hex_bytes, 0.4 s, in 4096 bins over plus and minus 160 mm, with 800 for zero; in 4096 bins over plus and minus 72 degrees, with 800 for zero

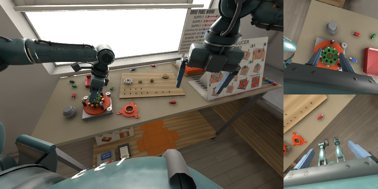R 181 208 260, 0 100 0, 97 0 -26, 110. L -236 335 355, -47 87 -14, -29 0 96, 57. Base. Camera 427, 0 68 73, 100 0 0

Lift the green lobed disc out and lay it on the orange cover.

8008008008008008000007417004CB800800800900800800800
